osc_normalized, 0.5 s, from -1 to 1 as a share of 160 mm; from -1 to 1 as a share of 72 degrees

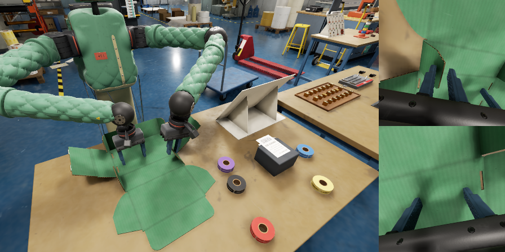R 808 -73 16, 12 1 -99, 4 -100 0, 78. L 895 67 71, 1 -21 -98, 3 -98 21, 22. Base. Camera 1384 -136 611, -68 39 -62, 49 87 1

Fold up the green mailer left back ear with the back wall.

[-0.001, -0.004, 0.001, 0.000, 0.000, 0.000, -0.42, 0.026, 0.172, -0.046, 0.145, 0.005, 0.000, 1.00, 0.000, 0.000, 0.000]
